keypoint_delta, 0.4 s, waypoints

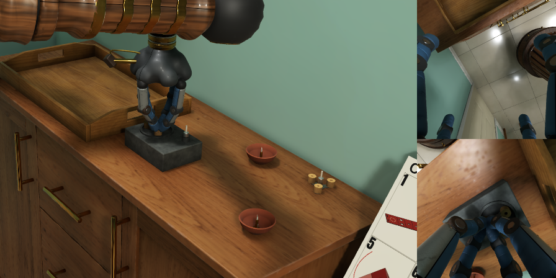R -63 680 1400, 0 100 0, 61 0 79, 1, tips 0 -11 180, 11 -1 181, 0 10 180, -11 0 180. L -577 393 1618, 6 100 1, 85 -4 -53, 195, tips 0 110 179, 110 0 179, 0 -110 179, -110 0 179. Camera 758, 3 45 89, 100 -7 0

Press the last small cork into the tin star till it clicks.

R501506500503501502497501494t500514492i478501487m500480488r521500488 L501500501
